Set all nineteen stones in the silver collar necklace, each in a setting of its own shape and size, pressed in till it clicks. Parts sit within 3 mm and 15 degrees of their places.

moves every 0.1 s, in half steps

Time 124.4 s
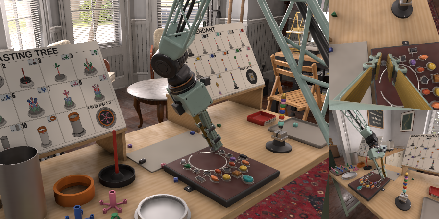C519 R538623516543588520542500409017e536464425

R500484500
R500476500500500502500
R500482502
R502494502
hold
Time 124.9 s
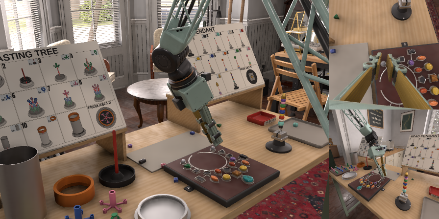C519 R538619517542588520542500409017e538462423

hold
R500500500500500500483
hold
hold
hold
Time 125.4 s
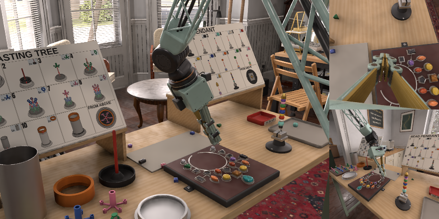C519 R539619517543588520542500409000e538462423

hold
hold
R500502500
R500508500
R500512500
R500512500
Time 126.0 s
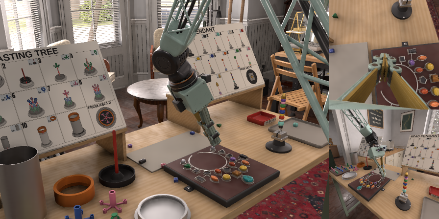C519 R538621517543588520542500409000e537463424

R500510500
R500510500
R500512500
R500516500
R502518500
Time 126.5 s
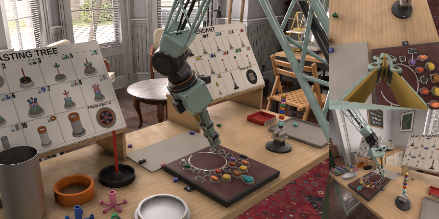C519 R538622516543588520542501409000e537463425

hold
R502512500
R502504500
R502498500
R502496500
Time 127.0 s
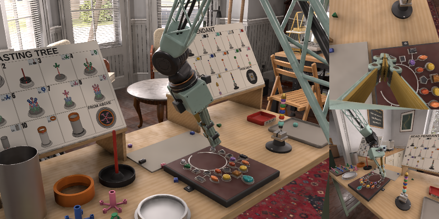C519 R538621517542588520542500409000e537463424

hold
hold
hold
R500486500502500500500
R497474506
R484468538502498504500
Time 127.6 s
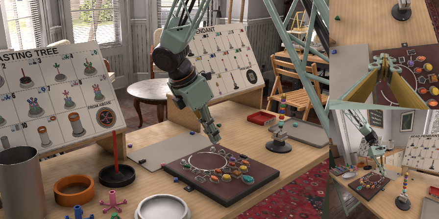C519 R538617517542588521542502409000e538461423

R469476577499492508522
R462486602495486511500
R460494608490480513500
R459504612488476515500
R461510610490472517500
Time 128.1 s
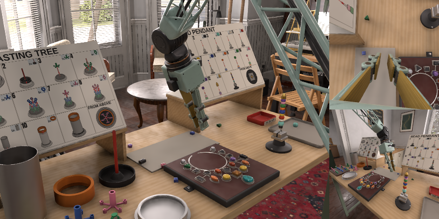C519 R528615544530594518555498416022e539470434

R469516601492470519500
R476520586492470519500
R485522561494476515500
R494522536497484512500
R496514514501490508500
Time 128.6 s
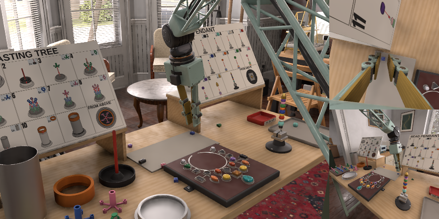C519 R524620560516598514570499429022e542483448

hold
hold
R500498502502500500500
hold
R500500500
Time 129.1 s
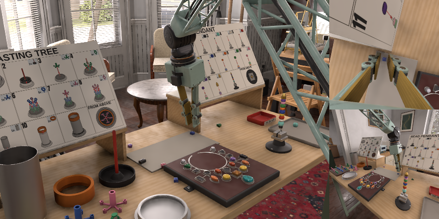C519 R524620560515598515571500429022e543483448

R502502500
R504514500
R506528503500498500500
R508534505
R508532505500498500500
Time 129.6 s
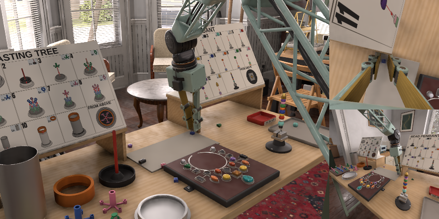C519 R525625561515598515572500430022e543485449

R506524503
R502514500
R500504500
hold
R500502500500500500485
R500500500
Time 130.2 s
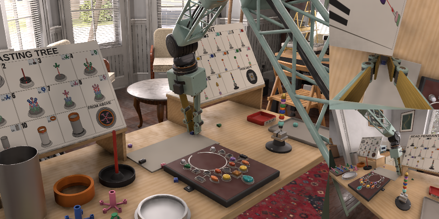C519 R525628561515598515572500430022e543486451

hold
hold
hold
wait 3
R498490498502500500500
R499476492
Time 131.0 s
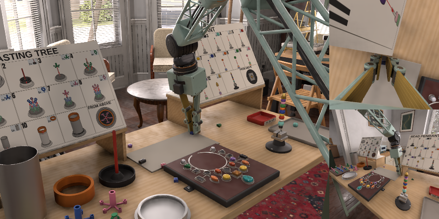C519 R525627561514598515572500430013e543486450

R506452468502500500500
R516442443502500500500
R529446421502502500500
R538464412500504500500
R547480407496506500500
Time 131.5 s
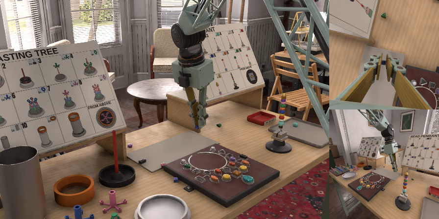C519 R530616546514597520571504430013e548469435

R549486405494508499500
R549494407492508499500
R549498407492506497500
R549504407492506497500
R549510407492508497500
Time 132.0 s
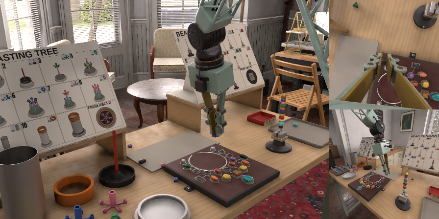C519 R542614524515597518568503427013e555455421

R543518418494508499500
R538522432494506499500
R525524455494504499500
R513522477494504499500
R505514492
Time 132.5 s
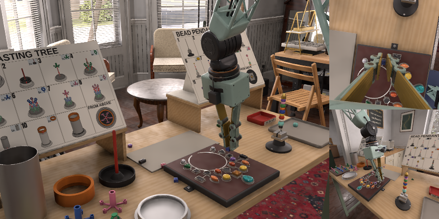C519 R551619506515598515564501423013e558451415

hold
hold
hold
R498508500
R498514500
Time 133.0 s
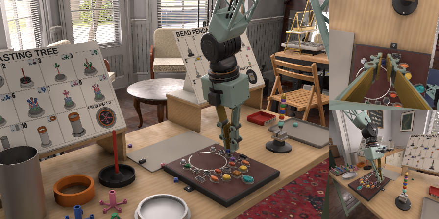C519 R551621506516598513564500423013e558452417

R500514500
R500510500
R500510500
R500512500
R498510500
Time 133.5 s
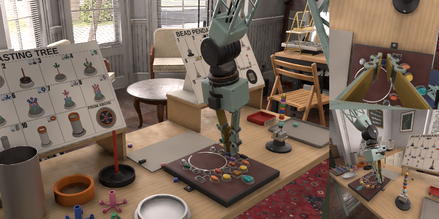C519 R551623506516598513564500423013e558453418

R500512500
R500516500500500500500
R500518500
R498518500
R498516500
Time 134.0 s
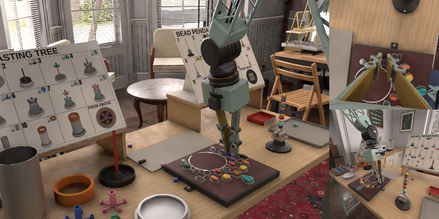C519 R551624506516598514564500423013e558453419

R498508500
R498500500
R498498500
hold
hold
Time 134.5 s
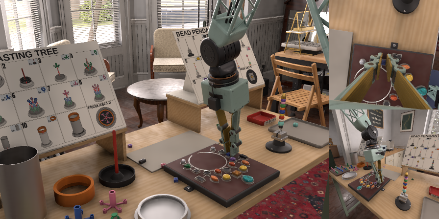C519 R551624506516598513564500423013e558453418

R500500500500500500500
hold
hold
hold
hold
hold
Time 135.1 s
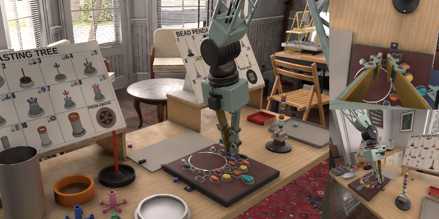C519 R551624506516598514564500423013e558453418

hold
hold
R500500500500500500510
R500500500500500500505
hold
hold
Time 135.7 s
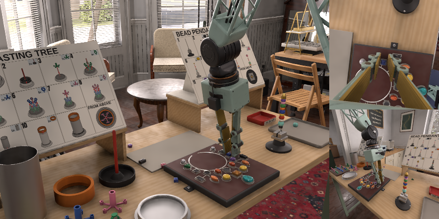C519 R551624506516598514564500423020e558453418

hold
hold
R500496500
R500484500502500500500
R500472502504498500500
R499470506504492502500
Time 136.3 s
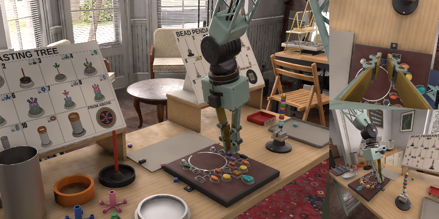C519 R551621506516598515564501423018e558451416

R500476514502484504508
R503482527499474506500
R506482539499468508500
R507486545499464508500
R505490545501462506500
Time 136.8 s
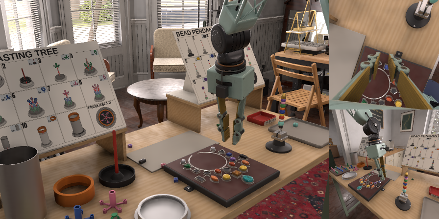C519 R552615514507598518580505440026e563450416

R505492547503462506500
R505494547505462507500
R505496547507462507500
R505496547509462505500
R505496547510464503500
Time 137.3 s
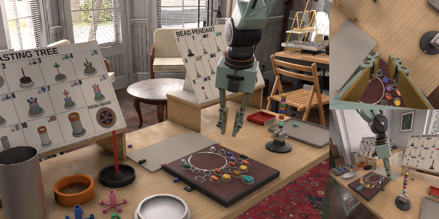C519 R553614526496598522595510471026e568453420

R505498547510464503500
R503500547512462501500
R505500547514462502500
R503500547514462502500
R505500547514462500500
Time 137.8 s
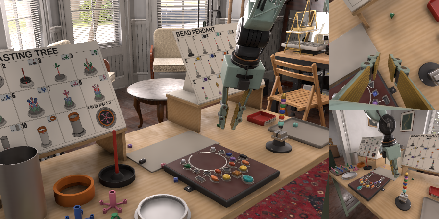C519 R554613538487595527599512506026e573456426

R503502547514462500500
R503504545516464498500
R503502547518464498500
R501502544519466496500
R503504547514472498500
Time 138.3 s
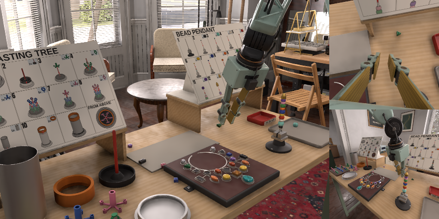C519 R555614550480592533592506539026e576461431

R501506546512482497500
R503504547510492499500
R499504546508498501500
R501508548506500501500
R499508548506502501500
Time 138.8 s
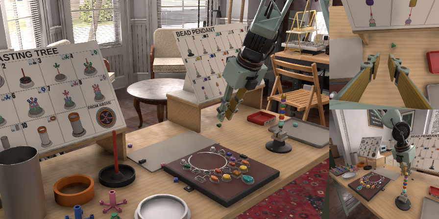C519 R555615561478590537588502548026e577466438

R499508546506502501500
R499510546506500501500
R499512546506500501500
R497514542
R496518538506502501500
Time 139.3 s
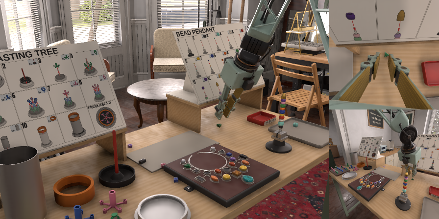C519 R555618574478589539588501548026e577474445

R497518530
R496514520504500500500
R497510512
hold
hold
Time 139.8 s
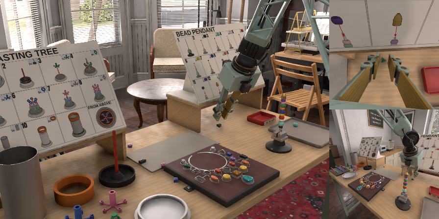C519 R554622579477588541588500547026e577477449

hold
R499512506500498500500
R497526512
R494534515500498500500
R492528513502498500500
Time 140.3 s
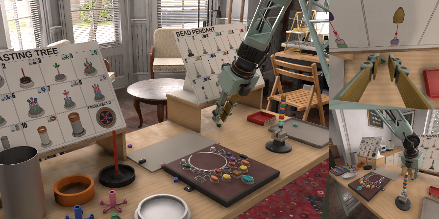C519 R554626581477588541587501548026e577481452

R495518509
R498512504
hold
R500500500
hold
R500502500500500500483
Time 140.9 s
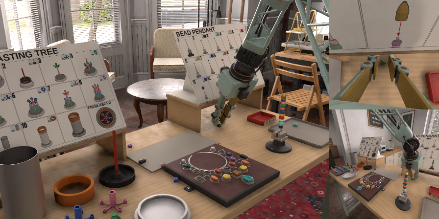C519 R553629582477588541587500549026e576483453

hold
hold
hold
hold
hold
R502490496500500500492
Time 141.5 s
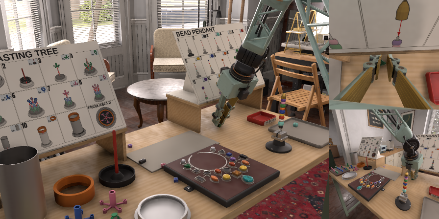C519 R553629582477588541587500549016e576483454

R506476487
R506458460500494498500
R505448436498488498500
R499450415498482498500
R494462407496474496500
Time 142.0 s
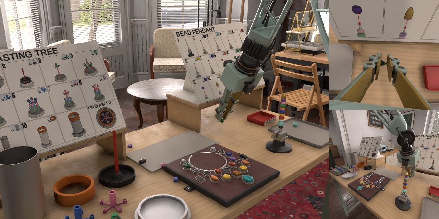C519 R554619570475588541584498555016e578471443

R487478402494470495500
R485482400492470497500
R483488399492470499500
R483492399492468501500
R481496399494468501500
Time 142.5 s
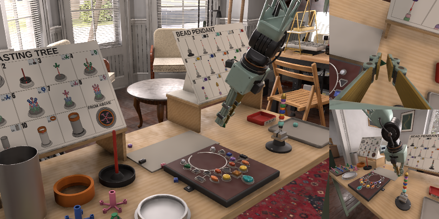C519 R550614544468589533567496574016e579459430

R481500399494468501500
R481504401494468501500
R481510403494470503500
R482516413493470505500
R486520426495472506500
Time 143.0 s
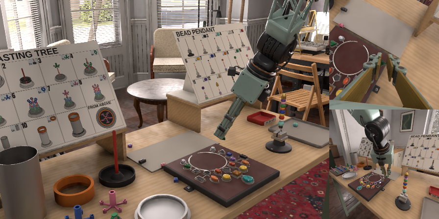C519 R545615519460589523546498589016e580453421

R491522453496478504500
R495520473496484504500
R497514492
hold
R500500500500500500500
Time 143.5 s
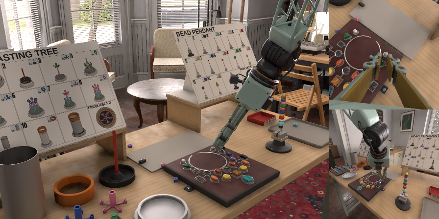C519 R544619512456588516535501594016e581454423

R500500500
hold
R500506500
R502514500
R502516500
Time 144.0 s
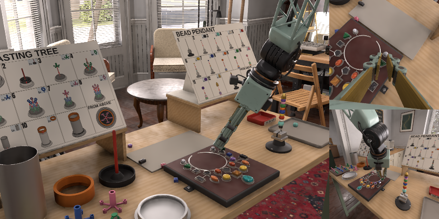C519 R544621512456588516535500594016e581455424

R500512500
R500510500
R500510500
R502510498
R500514498
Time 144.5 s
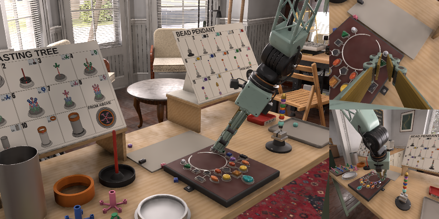C519 R544623513455588517535500594016e582456425

R500516498
R500518498
R500518498
hold
R500508498
